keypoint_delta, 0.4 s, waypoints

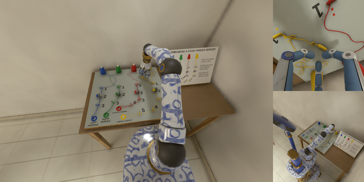R 73 609 679, -4 100 7, -63 -8 77, 22, tips 0 -19 133, 16 9 133, -16 9 133. Base. Head -6 51. Camera 1426, 0 78 62, 100 0 0

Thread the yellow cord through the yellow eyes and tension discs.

R503503478460500525496491532t500500500i500501500m501499500 E501500
